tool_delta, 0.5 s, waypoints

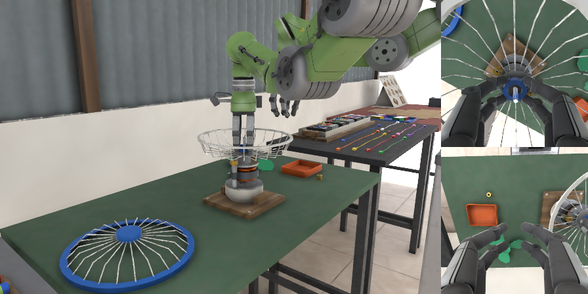R 204 145 1071, 0 100 0, -66 0 -75, 21, tips 18 -18 147, 18 19 147, -18 19 147, -18 -19 147. L 62 213 913, 1 100 0, 12 0 99, 25, tips 19 22 147, 18 -19 147, -18 -21 147, -18 22 146. Base. Camera 1143, 0 23 97, 100 1 0

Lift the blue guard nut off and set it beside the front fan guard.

R500500500500500500501t500500500i500500500m500500500r500500500 L500500500500500457482t500487495i500519492m500520492r500481493 B500500500
